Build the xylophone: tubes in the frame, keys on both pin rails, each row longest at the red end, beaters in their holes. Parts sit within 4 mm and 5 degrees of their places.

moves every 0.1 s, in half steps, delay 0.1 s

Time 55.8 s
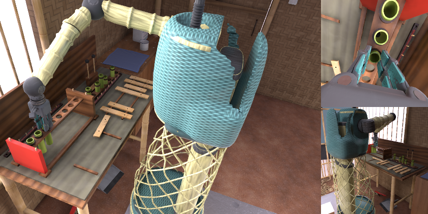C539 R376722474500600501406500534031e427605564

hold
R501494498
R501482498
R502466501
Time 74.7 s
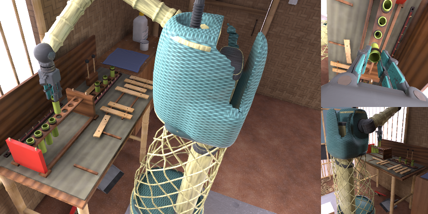C539 R385694498501600501406501534029e440575585

R500536503
R500530503
R500524500
R500526500
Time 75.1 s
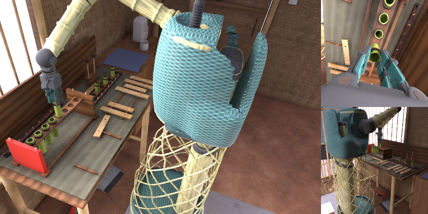C539 R385701499501600501406501534029e438579584

R502544501502500501500
R502566501e488522483
R502594504e482536481
R502622507e478552483
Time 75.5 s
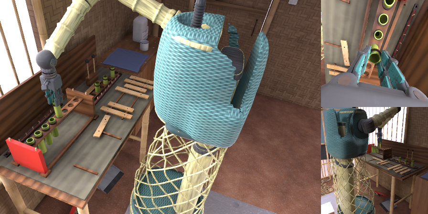C539 R385701498500600501406500534029e437579583

R489510501498500499500
hold
R494510501
hold
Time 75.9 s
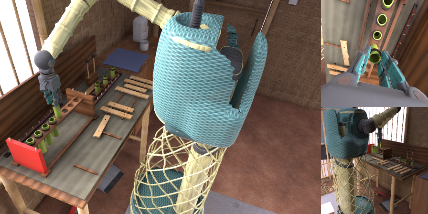C539 R384702498502600502406501534029e437580582

hold
R502496497500500503500
R504486498500500503500
R507478501500500503500
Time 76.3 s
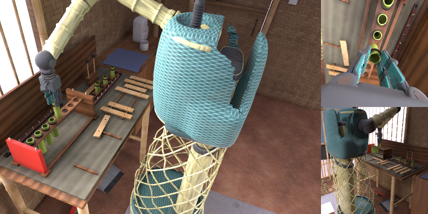C539 R384702498500600502406499534029e437579582

R510478500500500503500
R506486499
R501498498
hold
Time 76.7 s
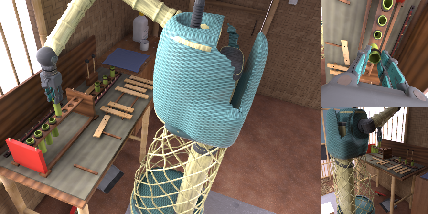C539 R386697498498600502406497534029e439575583

hold
R500506500
R499514502
R499520502
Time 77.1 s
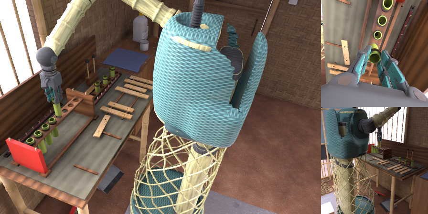C539 R385697498498600502406498534029e439575583

R499520502
R500520500
R500520500
R500528500
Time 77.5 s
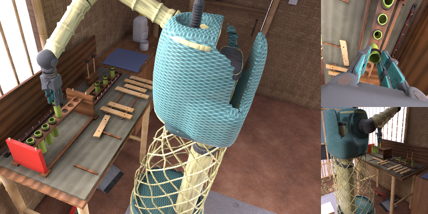C539 R385701498498600502406498534029e438578583

R500540500e493508489
R502554501500500503500e489514484
R503564500e489522489
R504568501e487530487
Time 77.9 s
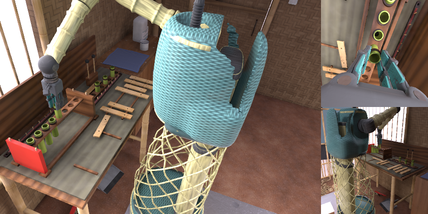C539 R385709498498600502406497534029e436581580

R500560500499500502500
R500542500
R502526501
hold
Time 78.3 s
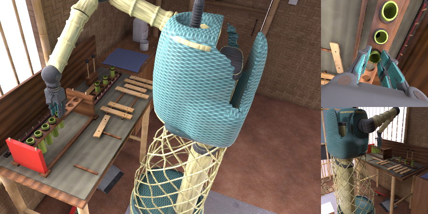C539 R386721498497600501406496534029e433588578

R501504498
hold
hold
R500502500
R500502500500500500513
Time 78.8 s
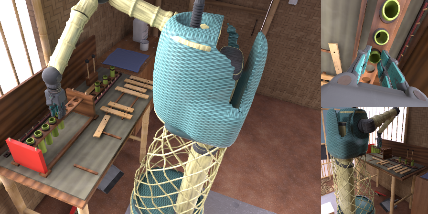C539 R386723498496600501406496534029e433588578

hold
hold
hold
R503500500
R503488500
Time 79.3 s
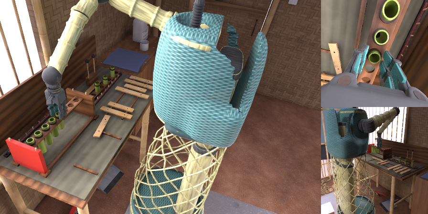C539 R386723498496600501406496534042e433589578

R500472500
R500448503
R501430511
R510430536
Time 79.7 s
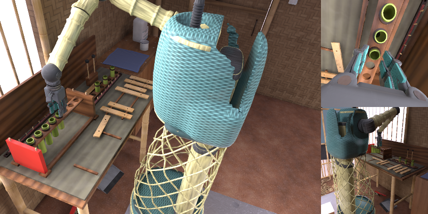C539 R386716499496600501406496534042e435585580

R521442562
R529466590e542454576
R534488613501500498505e545464588
R538506621e546478594
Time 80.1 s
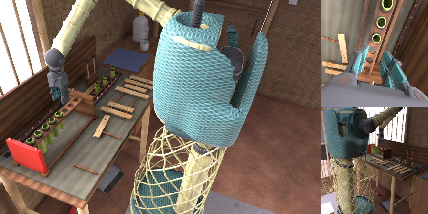C539 R390704511496600501406496534042e442574592

R538514623500500497500e549488596
R538518621
R538518621
R538520621501500498500
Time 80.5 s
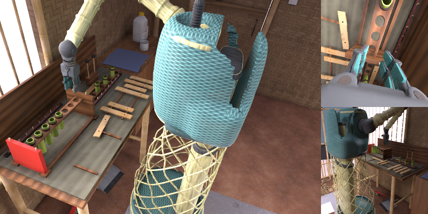C539 R398705537497600501406497534046e452572613

R538520621
R536520619502500497500
R538518621
R536518619501500498500e571502575
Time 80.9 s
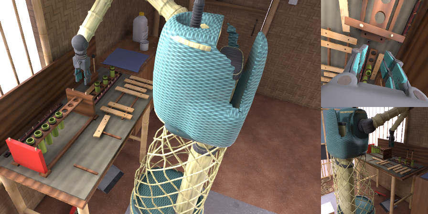C539 R406709564498600501406498534047e465573632

R538518621500500497500e576504574
R538518621e579510574
R538518621
R538518621
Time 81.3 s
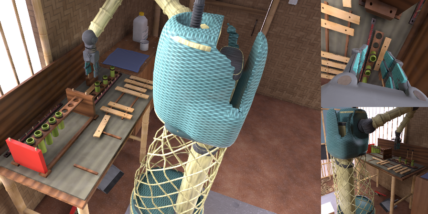C539 R415713593500600500406499534047e485576653

R538518621501500498500
R536518619
R535518621
R538518621501500498500
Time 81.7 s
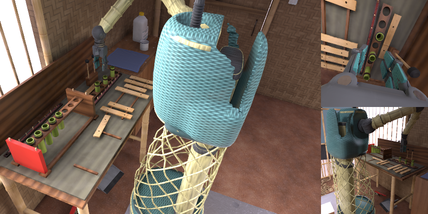C539 R423716616500600500406500534047e499580664

R538520618
R534524610
R529528593
R520534569
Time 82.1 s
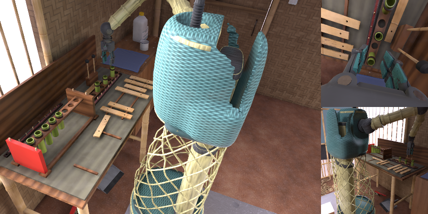C539 R431721641501600500406501533047e517587673

R513540543
R504534521
R501524508
R500512500501500498500
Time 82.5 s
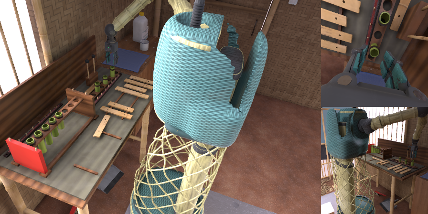C539 R434729653501600500406501533047e520592676

hold
R500500497
hold
hold
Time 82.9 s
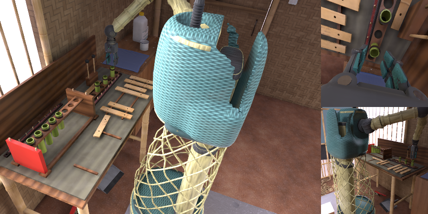C539 R434730653502600500406502533047e520592676

hold
R498502496
hold
hold
hold
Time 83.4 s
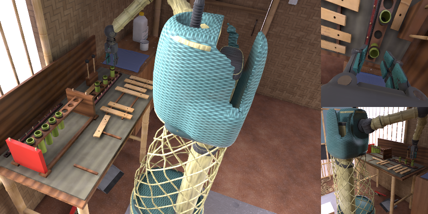C539 R434730652502600500406501533047e519592676

R500510500
R502520501
R502528501
R502530501
R502530501
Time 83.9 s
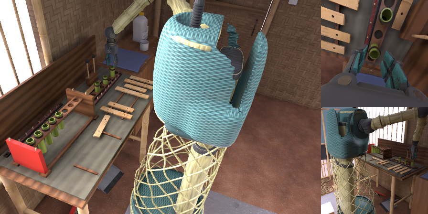C539 R434733653502600500406502533047e518594676

R502528501
R501518498
R500506497502500501478
hold
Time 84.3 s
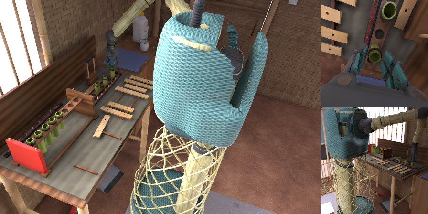C539 R435738653502600500406502533047e515596676

hold
hold
R500500500
R500488500500500500494
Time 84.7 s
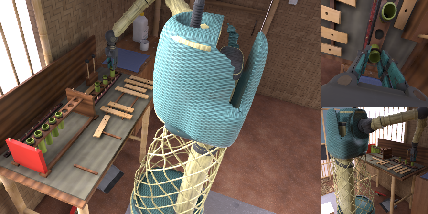C539 R435738653501600501406501533029e515596676

R498472499
R500446497
R499428492
R494416472
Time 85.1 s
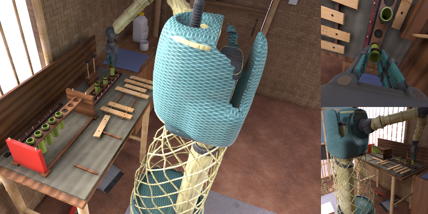C539 R434730653501600501406501534029e519593676

R485416451
R474426422
R468442401
R465458389
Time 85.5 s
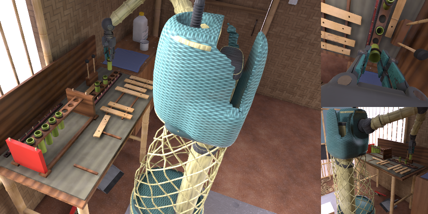C539 R431713640501600501406501534029e521584674

R465468385
R465472382
R464474383
R462474379
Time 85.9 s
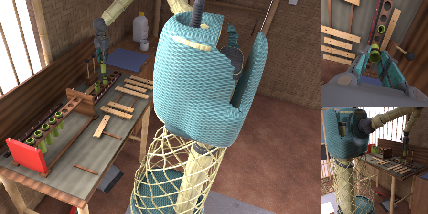C539 R423705616501600502406501534029e506575665

R464476381
R465474382
R465474382e430468433
R462474382e431470429
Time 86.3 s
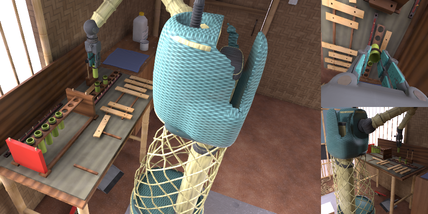C539 R415699591501600502406501534029e489569652

R462474382e437476428
R464474383e441478429
R464474386e444480429
R464474386e446484426
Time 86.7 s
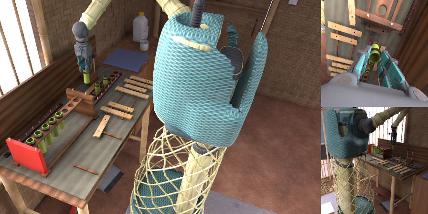C539 R407693565501600502406501534029e474564635

R465476385e449486422
R462474382
R462476382
R464482383
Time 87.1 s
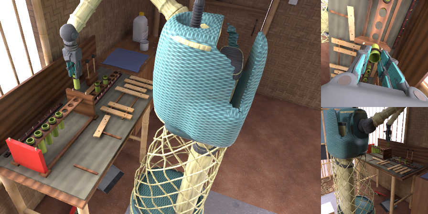C539 R399687540501600502406501534029e462561618

R466492387
R468508397
R471524410e459514425
R481540440
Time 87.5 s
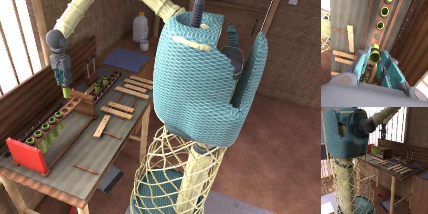C539 R392687517501600502406501534029e451563600

R489546466
R496540489
R498526499
R502512501
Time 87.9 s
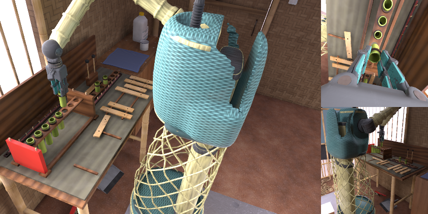C539 R389695510501600501406501534029e444569591

hold
hold
R500502500
hold
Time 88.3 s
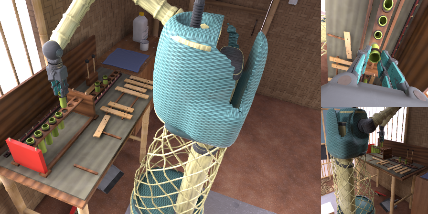C539 R390695510501600501406500534029e444569591

hold
hold
R502502501
hold
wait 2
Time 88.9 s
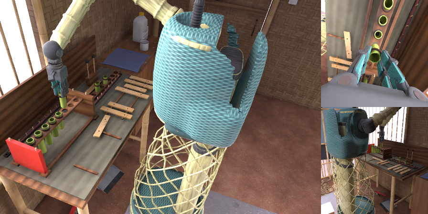C539 R390696511501600501406500534029e444569591

hold
R501514498
R501526498
R502534501
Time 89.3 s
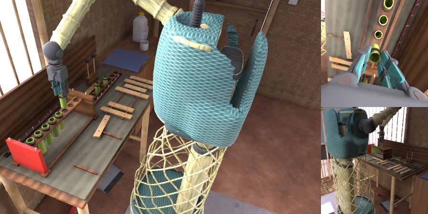C539 R390697511501600501406500534029e444569591

R502534501
R503528500
R501522498
R500522500
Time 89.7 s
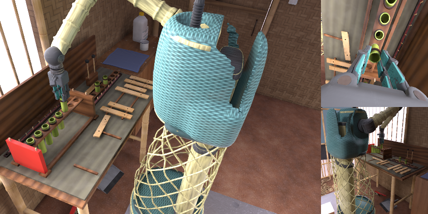C539 R390703511501600501406500534029e442573590

R500530500
R498546499
R498558499501500498500e483526482
R498562499
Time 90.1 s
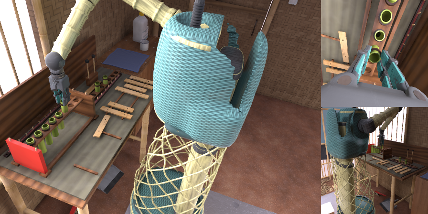C539 R390711511501600501406501534029e440577588

R498558499
R500542500
R502524501
R502510501
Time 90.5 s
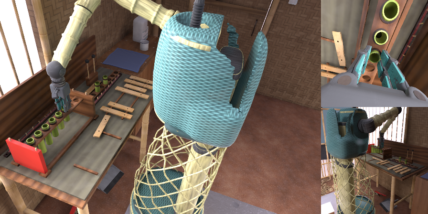C539 R390722511502600502406501534029e436584585

hold
hold
R500504500501500498513
hold
